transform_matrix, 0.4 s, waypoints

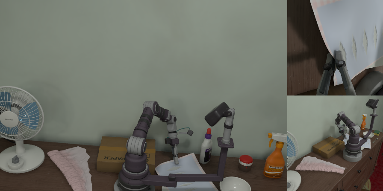R 206 -171 45, -43 -20 -88, -80 -37 47, 2. Camera -1330 -77 1175, 88 4 -46, 7 -100 5
matrix: 0.420 -0.800 -0.429 0.206 -0.907 -0.371 -0.197 -0.171 -0.002 0.472 -0.881 0.045; gripper: 0.002

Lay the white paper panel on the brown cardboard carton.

matrix: 0.422 -0.800 -0.426 0.211 -0.907 -0.372 -0.198 -0.171 0.000 0.470 -0.883 0.102; gripper: 0.004
